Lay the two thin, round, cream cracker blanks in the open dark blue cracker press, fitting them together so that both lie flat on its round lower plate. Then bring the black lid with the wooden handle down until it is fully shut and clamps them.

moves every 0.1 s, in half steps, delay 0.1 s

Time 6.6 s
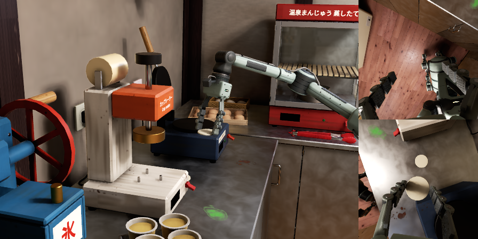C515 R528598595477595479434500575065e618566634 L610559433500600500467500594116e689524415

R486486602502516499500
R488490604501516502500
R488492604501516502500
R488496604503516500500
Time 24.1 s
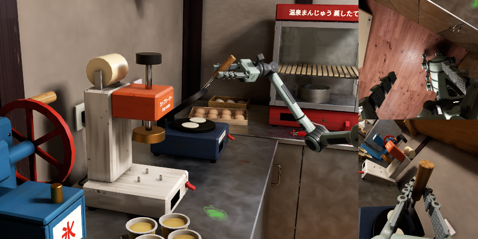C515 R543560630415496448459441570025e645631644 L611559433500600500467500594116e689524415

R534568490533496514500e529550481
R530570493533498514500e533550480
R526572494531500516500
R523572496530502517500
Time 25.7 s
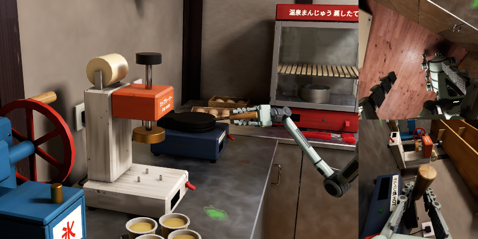C515 R557598625416489447491406533025e658663621 L611559433500600500467500594116e689524415

hold
R499508506500502500537
hold
R499506506
R499504506
R499502506
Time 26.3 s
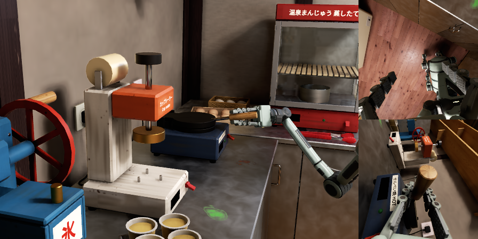C515 R557599625416489448492406533027e658664621 L610559433500600500467500594116e689524415

R501496504
R512498508
R524502516
R546506530
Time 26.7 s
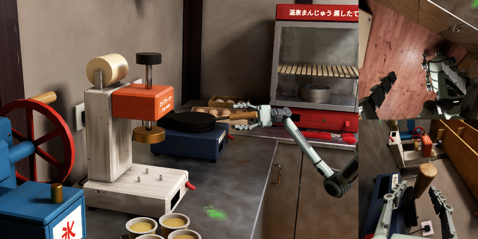C515 R558599627415489448492406533062e660664621 L610559433500600500467500594116e689524415

R563506541
R574502548
R575496547e532492510
R562492537
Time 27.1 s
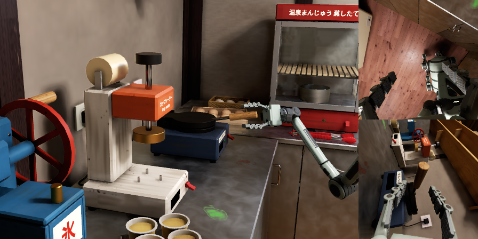C515 R570599634415489448492406533062e664664620 L610559433500600500467500594116e689524415

R543492527
R520494515
hold
hold
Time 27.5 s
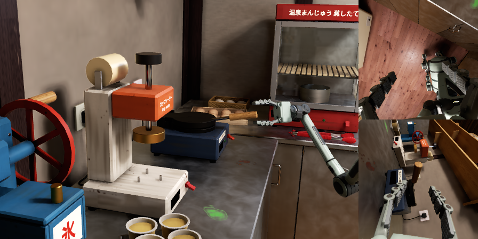C515 R580598641415489448492406533062e668663622 L610559433500600500467500594116e689524415

hold
R500500500
hold
hold
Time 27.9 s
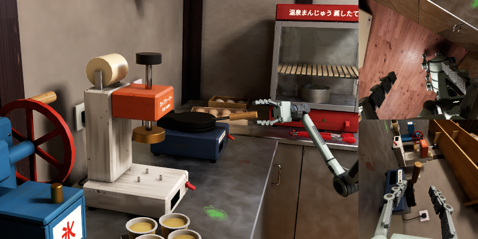C515 R580598640415489448492406533062e668663622 L610559433500600500467500594116e689524415

hold
hold
hold
hold
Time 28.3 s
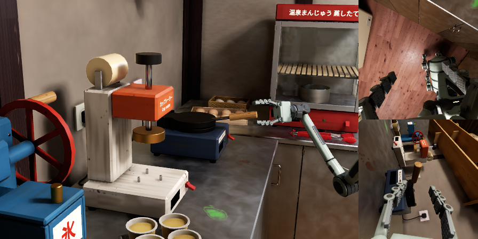C515 R580598640415489448492406533062e668663622 L610559433500600500467500594116e689524415

done
